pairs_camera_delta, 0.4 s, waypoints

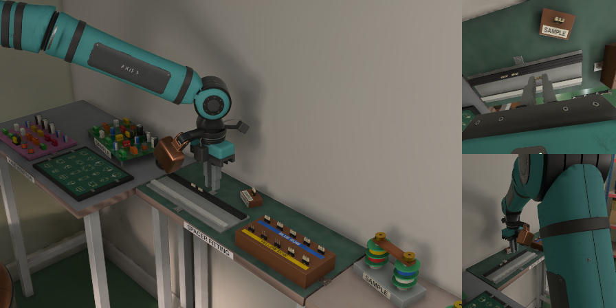R -45 71 1381, 0 89 46, 68 34 -65, 14. Base. Camera 764, 1 -89 -46

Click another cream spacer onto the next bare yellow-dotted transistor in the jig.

position x=+84 y=+40 z=-132 rotation rx=+0.1 ry=-0.1 rz=+0.1 grip=-6 | base forward=+0 left=+0 turn_left=+0.0
